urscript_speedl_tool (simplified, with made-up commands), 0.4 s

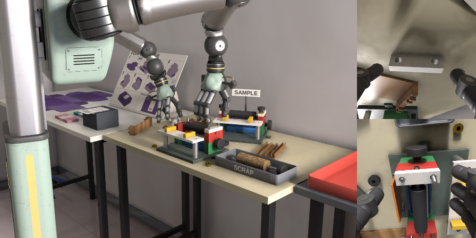R 116 343 1391, -2 100 0, -74 -1 -67, 82, tips 0 -50 145, 23 49 147, 0 50 147, -23 49 147. L -22 451 1811, 36 92 -17, 44 -1 90, 82, tips 0 51 145, 23 -103 128, 0 -49 147, -23 -103 128. Base. Camera 485, 0 25 97, 100 1 0

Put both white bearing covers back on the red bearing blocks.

right: speedl(in_tool([0.000, 0.000, 0.000, 0.00, 0.00, 0.00]), a=5)
right: rq_move(87)
right: set_thumb([0.000, 0.000, 0.000])
right: set_index([0.000, 0.000, 0.000])
right: set_middle([0.000, 0.000, 0.000])
right: set_ring([0.000, 0.000, 0.000])
left: speedl(in_tool([0.015, -0.002, 0.030, 0.00, -0.16, -0.06]), a=5)
left: rq_move(89)
left: set_thumb([0.000, 0.000, 0.000])
left: set_index([0.000, 0.000, 0.000])
left: set_middle([0.000, 0.000, 0.000])
left: set_ring([0.000, 0.000, 0.000])
set_base([0.000, 0.000, 0.000])
